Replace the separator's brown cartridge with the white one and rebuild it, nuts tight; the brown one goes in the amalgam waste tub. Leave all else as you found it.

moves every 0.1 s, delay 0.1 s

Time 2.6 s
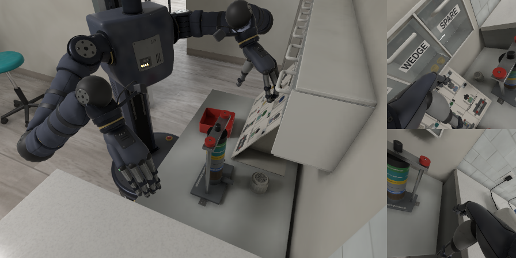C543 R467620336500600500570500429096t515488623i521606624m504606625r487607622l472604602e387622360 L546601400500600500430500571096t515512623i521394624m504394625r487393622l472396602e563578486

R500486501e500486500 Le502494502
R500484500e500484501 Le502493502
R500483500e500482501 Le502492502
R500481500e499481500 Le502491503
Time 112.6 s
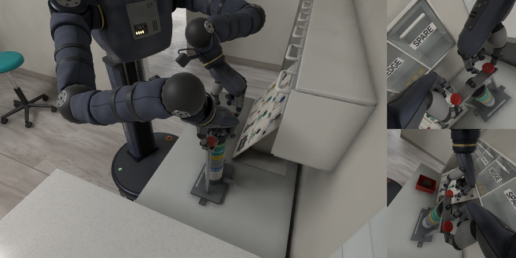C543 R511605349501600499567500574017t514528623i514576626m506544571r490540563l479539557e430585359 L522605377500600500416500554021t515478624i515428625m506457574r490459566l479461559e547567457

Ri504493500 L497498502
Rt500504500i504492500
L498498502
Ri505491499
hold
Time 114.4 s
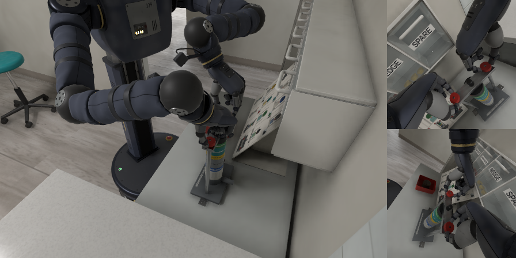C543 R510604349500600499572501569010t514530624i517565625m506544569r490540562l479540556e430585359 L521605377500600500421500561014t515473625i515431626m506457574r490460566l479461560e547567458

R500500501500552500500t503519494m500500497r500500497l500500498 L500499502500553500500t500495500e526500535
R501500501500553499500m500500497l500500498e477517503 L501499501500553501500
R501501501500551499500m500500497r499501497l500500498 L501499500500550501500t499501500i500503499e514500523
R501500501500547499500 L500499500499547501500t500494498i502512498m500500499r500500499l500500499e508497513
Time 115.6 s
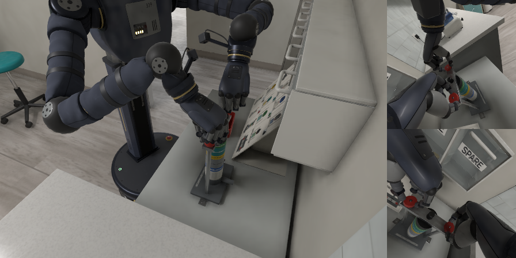C543 R510604350500600500592500461011t512530624i516566625m506545563r490542556l478542551e417595360 L521604378500600500525500597009t517469624i515433626m507457569r490460561l479460555e558567474

R501499500500469500500t500498500i500503500 L500498501500469500500t500503500i501497500
R500499500500457500500t500498500i500503500 L500498500500457499500t500504500i500497500
R499499499500451500500i500501500 L500499500500451499500t499506500i500497500m500500501r500500501l500500501
R500499499501448500500i500499500 L500500499500448500500i499497500m500500502r500500502l500500502
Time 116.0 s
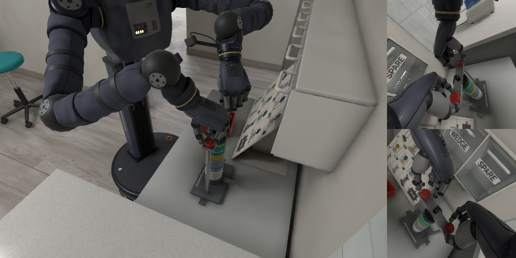C543 R510604350499600499600501510016t512526624i517569625m506545563r490542556l478542551e417592359 L521603378500600500476500597015t517473624i516429626m507457571r490460563l479461556e557566472

R501499500501446500500 L500501499500446500500t498504500i499499500
R501500500500452500500t501497500i499501500m500499505r500499504l500500503 L500501500500452499500i499501500m500500502r500500502l500500502e475496468
R500502500500474499500t502497500i499502500m500498507l500499504 L499502501500473499500
R500502501500493500500t503504501i498498501m500499510r500499509l501497508 L499503501t499495500i500507500r500500501
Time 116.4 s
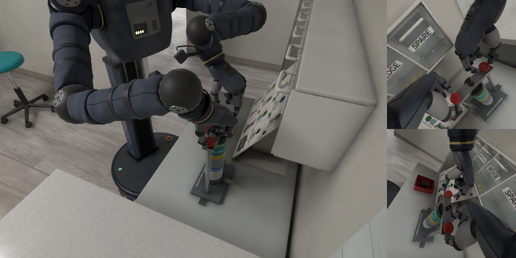C543 R510604349500600499568501573017t513524624i517568625m506544565r490541558l478542552e429585359 L521604377500600499418500557020t516477624i515428626m507457573r490460565l479461559e548565459

Rt502505501i499498501m500500507r500499507 Li500507500
R500500500t501505500i499496500 Li500507500
Rt501500500i500494500 Lt500496500i500502499
R500500500500507500500i500494500 L500500500501507500500t500496500
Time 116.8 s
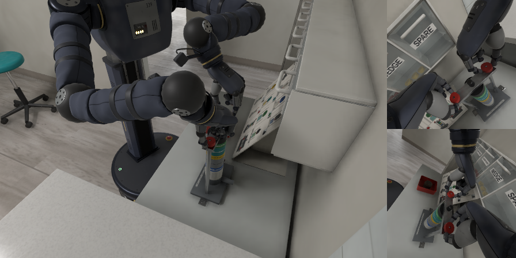C543 R510605349499600499567501575014t515527625i515567626m506543574r490540566l479539559e430584359 L521604378500600500416500555013t515473624i515432626m507457574r490460566l478461559e547566457

R500500500500528500500t500503499i500498499 L500500500501528500500t500499500i501505499
R500501500499546500500t501512497i501492497m500500499r500500499l500501499 L500500500500546500500t501493498i502514497m500500499r500500499l500500499
R499501500499553499500t501520495i502486495m500500497r500500497l500500497 L500500501500553500500t501486495i503520495m500500497r500500497l501500497e525502535
R499500500500552499500t503522494i503481494l501500497e477516503 L499500501500553501500t501481494i503523493
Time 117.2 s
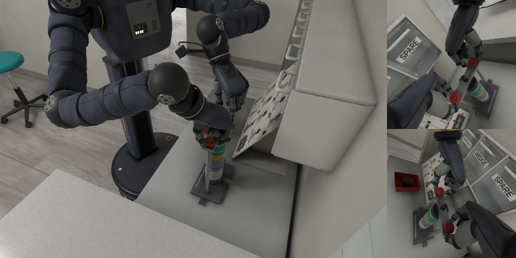C543 R510605350499600499594502534011t514528624i515564625m506544574r490540566l479539559e422589359 L522605377501600501452500588010t516471624i515434626m507457573r490460565l478461559e553566464

R500500500500548499500m500500497r500500497l501500497 L498500501500549501500t498482494m500500497r500500497e513498521
R500500500500544499500m500500497r500500497l501501497 L498500500499545501500t494483494i504523492m500500497r500500497l501499498
R500499501500531499500m500500497 L495499500499532502500t494484495m500500497l501499498
R500499501m500500497r500500497l500500498 L493499501499514502500i504523492m500500497r500500497l500500498
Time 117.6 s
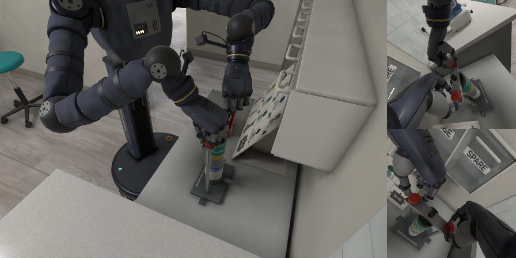C543 R510605349500600500594500466010t514528624i516563625m507544570r490540562l479540555e416594360 L523605377501600500518500598008t519468624i515434626m507456569r491460561l479461556e558566474

R500500501500502500500t504521493m500500497r500500497l500500498 L495500501500504500500m500500497r500500497l500500498
hold
Rt503519494i502484494m500500498 Lt499485495i504521493m500500498l500500498
R500499500t502509498i501492498m500500499 L498499501t499493498i501509498m500500499l501500500
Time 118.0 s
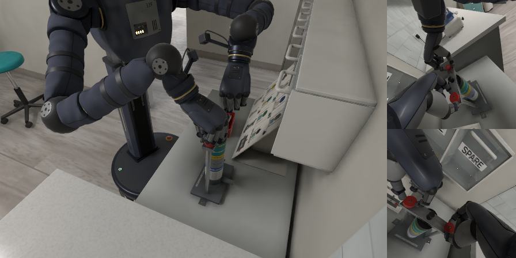C543 R510605349500600500592500461010t514529624i516564625m507544566r490540559l479540553e417594360 L522605377501600500525500597009t516470624i515434626m507456566r491460558l479460553e558567474

R500498500500499500500t500499500i500501500m500500501r500500501l500500501 L498498502500500501500t500501500i500499500m500500501r500500501l500500501
R500497501500486500500t500498500i500502500 L498498502500487501500t500502500i500498500
R499497501500468501500t500497500i500503500 L498498501501468500500t500503500i500498500
R499498500500457501500t500497500i500504500 L498498500501456500500t500504500i500497500
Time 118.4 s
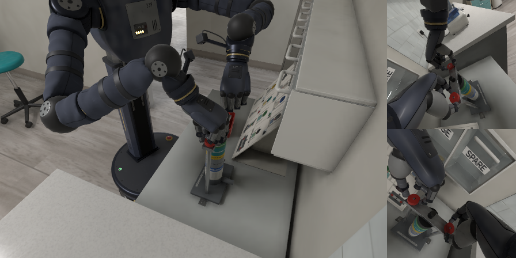C543 R510604350499600500597501476014t514526625i515566625m507544567r490540559l479540553e416594360 L522604378500600500510500600012t516471624i515431626m507456567r491460559l479460554e559566474

R499500499500451500500t500495500i500506500m500500502r500500502l500500502 L499498500500450500500t500505500i500496499m500500502r500500502l500500502
R500500499501447500500t501497500m500500505r500501503l500500503 L500499500500447500500t499505500m500501504r500500503l500500503
R501500500501446500500i500502500m500500506r500500504l500500503 L501500500500446499500i500499499m499500506r500500504l500500503
R501500501500454499500t501501500i500499500r500501503l500500503 L500501500500455499500t499500500i500502500r499499503l500500503
